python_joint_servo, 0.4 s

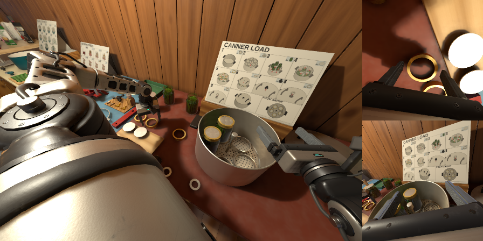R joints 27 24 -46 123 -163 42 22, 464 41 252, 68 71 -17, 72 -69 0, 105. L joints 91 93 -124 91 89 -58 69, 291 551 28, 0 0 -100, -95 33 0, 87. Torso joints 428. Base. Head 49 45. Camera 94 61 524, 47 53 -70, 75 -66 0
right.servo_j([0.477, 0.415, -0.803, 2.140, -2.838, 0.736, 0.375])
right.gripper.move(0.105)
left.servo_j([1.595, 1.630, -2.160, 1.584, 1.559, -1.009, 1.196])
left.gripper.move(0.087)
torso.move(0.428)
base.move(0.000, 0.000, 0.000)
head.move(0.851, 0.780)

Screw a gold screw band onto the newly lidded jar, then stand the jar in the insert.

left.servo_j([1.567, 1.601, -2.183, 1.560, 1.576, -0.954, 1.195])
